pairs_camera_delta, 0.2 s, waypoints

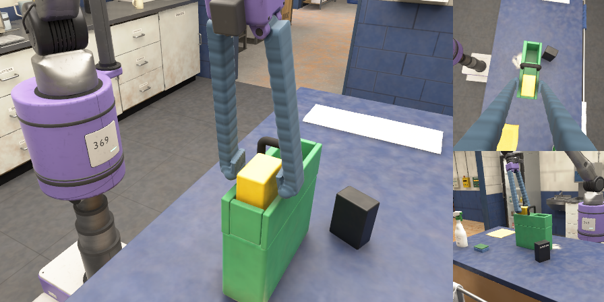R 56 34 608, 13 73 68, 86 26 -44, 74. Camera 618, 0 -86 -52

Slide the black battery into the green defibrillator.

position x=+0 y=-12 z=-9 rotation rx=+0.0 ry=+0.0 rz=+0.2
